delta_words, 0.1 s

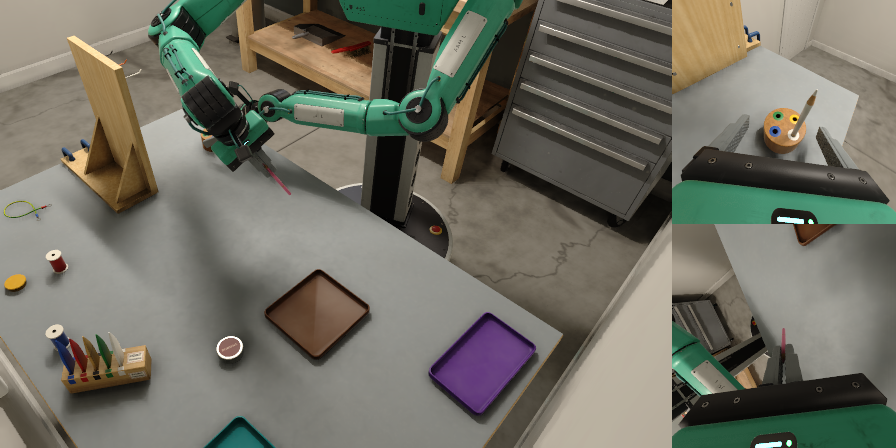R -124 661 821, 42 88 22, -72 47 -51, 5. L -298 788 1134, -81 54 21, 26 1 97, 99. Base. Camera 1618, 2 71 71, 100 -3 0

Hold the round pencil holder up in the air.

R right 0 close 5 L left 9 down 12 away 3 tipaway 0 B500500500
